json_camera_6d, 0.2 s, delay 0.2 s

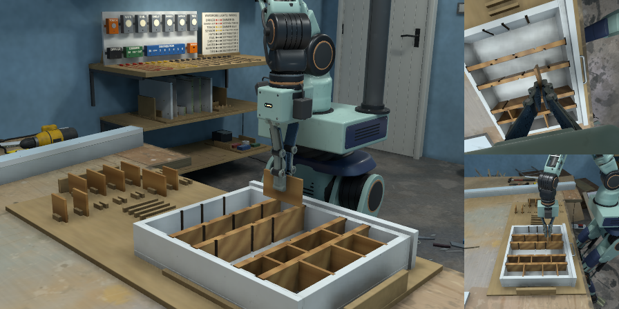R 98 49 1070, -1 96 28, 71 -19 68, 5. Base. Camera 1268, 1 -96 -26
{"arm": {"position": [0.098, 0.049, 1.070], "rotation": [-0.706, -0.203, 0.679, 0.708, -0.190, 0.680], "gripper": 0.005}, "base": [0.000, 0.000, 0.000]}

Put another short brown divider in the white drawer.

{"arm": {"position": [0.113, 0.065, 1.044], "rotation": [-0.706, -0.194, 0.681, 0.708, -0.183, 0.682], "gripper": 0.000}, "base": [0.000, 0.000, 0.000]}
